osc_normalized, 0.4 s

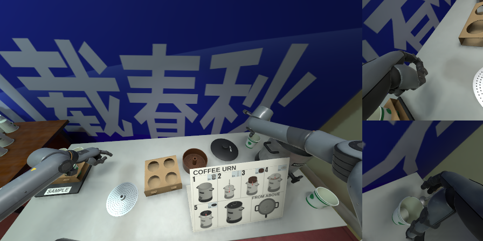R 723 -411 143, 0 -1 -100, 58 -82 1, 93, tips 17 -8 123, 29 101 125, 6 101 125, -13 40 67. L 402 464 132, -1 0 -100, -97 23 1, 0, tips 35 -77 95, 30 -110 121, 6 -40 65, -13 -38 60. Base. Camera 134 10 708, 75 9 -66, 12 -99 0

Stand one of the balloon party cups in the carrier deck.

[0.008, 0.007, -0.192, 0.000, 0.000, 0.000, -0.93, 0.000, 0.000, 0.000, 0.000, 0.000, 0.000, 0.000, 0.000, 0.000, 0.000, 0.000, 0.000, 0.000, 0.000, 0.000, 0.000, 0.000, 0.000, 1.00, 0.000, 0.000, 0.000, 0.000, 0.000, 0.000, 0.000, 0.000, 0.000, 0.000, 0.000, 0.000, 0.000, 0.000, 0.000]
